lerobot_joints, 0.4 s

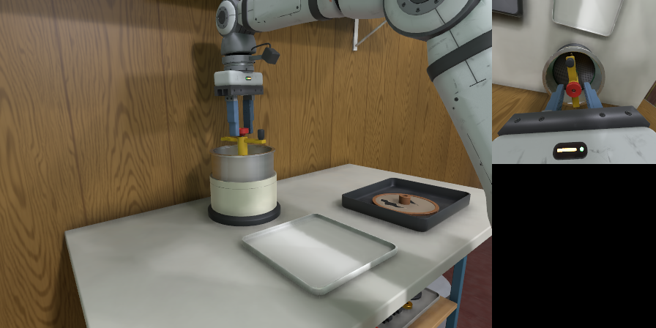R joints 5 21 68 0 92 -11, 601 -51 192, -1 0 -100, -10 99 0, 39. Torso joints 240. Camera 136 413 262, 68 -70 -22, -72 -69 -3
{"j1.pos": 5.3, "j2.pos": 20.7, "j3.pos": 68.4, "j4.pos": -0.2, "j5.pos": 91.7, "j6.pos": -11.3, "grip.pos": 35, "t1.pos": 240.3}

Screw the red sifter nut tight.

{"j1.pos": 5.4, "j2.pos": 20.6, "j3.pos": 68.4, "j4.pos": -0.2, "j5.pos": 91.7, "j6.pos": -63.2, "grip.pos": 35, "t1.pos": 240.3}
